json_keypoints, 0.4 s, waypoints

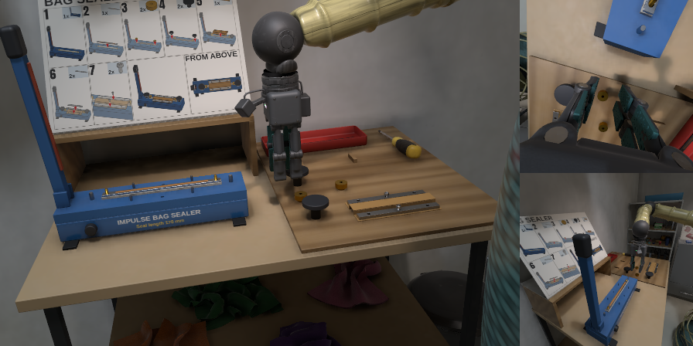R 644 -196 86, 0 0 -100, 80 -60 0, 36. Base. Camera 80 422 435, 66 -64 -40, -72 -69 -7
{"arm": {"points": [643.6, -195.1, 206.2, 621.3, -178.7, 86.1, 666.2, -212.7, 86.3]}, "base": [0.0, 0.0, 0.000]}

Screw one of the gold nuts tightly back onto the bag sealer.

{"arm": {"points": [627.7, -214.9, 157.5, 605.4, -198.5, 37.4, 650.2, -232.5, 37.6]}, "base": [0.1, 0.1, 0.000]}
